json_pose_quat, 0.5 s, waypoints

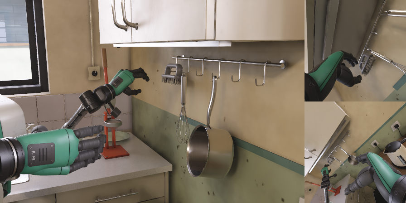R 283 -244 1313, 36 93 -9, 93 -37 -5, 96, tips 15 -12 123, 21 106 124, 4 106 125, -13 107 122, -28 104 102. L 624 243 1325, 84 48 -24, -39 24 -89, 38, tips 15 -20 124, 24 -74 125, 6 -74 125, -10 -40 66, -22 -39 59. Camera 211 -820 1473, 39 90 -18, 92 -40 -1
{"right": {"position": [0.283, -0.244, 1.313], "rotation": [0.396, -0.619, -0.401, -0.547], "gripper": 0.096, "thumb": [0.015, -0.012, 0.123], "index": [0.021, 0.106, 0.124], "middle": [0.004, 0.106, 0.125], "ring": [-0.013, 0.107, 0.122], "little": [-0.028, 0.104, 0.102]}, "left": {"position": [0.624, 0.243, 1.325], "rotation": [0.584, -0.585, 0.528, -0.192], "gripper": 0.038, "thumb": [0.015, -0.020, 0.124], "index": [0.024, -0.074, 0.125], "middle": [0.006, -0.074, 0.125], "ring": [-0.010, -0.040, 0.066], "little": [-0.022, -0.039, 0.059]}}

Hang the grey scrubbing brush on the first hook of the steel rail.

{"done": true}
